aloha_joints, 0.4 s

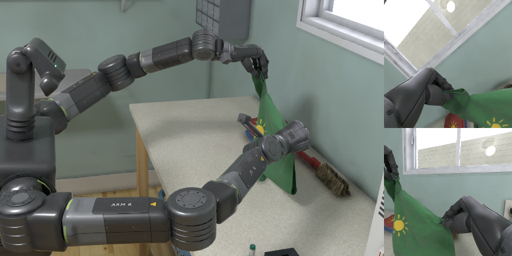R joints 100 21 -88 65 53 -14 75, 748 23 1088, 40 71 -58, 82 0 57, 0, tips 15 40 125, 21 54 126, 4 50 127, -13 47 122, -28 49 109. L joints 117 34 -85 66 54 -55 42, 748 239 1208, 57 5 -82, -82 -1 -57, 0, tips 14 -40 125, 22 -51 126, 4 -50 126, -12 -47 122, -28 -48 110. Torso joints 217. Base. Camera 131 -1046 1638, 27 88 -40, 96 -28 3
[2.049, 0.586, -1.476, 1.156, 0.940, -0.959, 0.731, 0.00, 0.014, -0.040, 0.125, 0.022, -0.051, 0.126, 0.004, -0.050, 0.126, -0.012, -0.047, 0.122, -0.028, -0.048, 0.110, 1.753, 0.365, -1.542, 1.128, 0.926, -0.248, 1.306, 0.00, 0.015, 0.040, 0.125, 0.021, 0.054, 0.126, 0.004, 0.050, 0.127, -0.013, 0.047, 0.122, -0.028, 0.049, 0.109, 0.217, 0.000, 0.000, 0.000]

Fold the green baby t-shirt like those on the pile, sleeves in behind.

[2.060, 0.640, -1.510, 1.265, 0.980, -1.021, 0.767, 0.00, 0.017, -0.060, 0.117, 0.020, -0.038, 0.121, 0.005, -0.043, 0.123, -0.012, -0.047, 0.122, -0.028, -0.048, 0.110, 1.701, 0.415, -1.490, 1.251, 0.855, -0.343, 1.375, 0.00, 0.017, 0.060, 0.117, 0.020, 0.041, 0.122, 0.005, 0.042, 0.124, -0.013, 0.047, 0.122, -0.028, 0.049, 0.109, 0.217, 0.000, 0.000, 0.000]
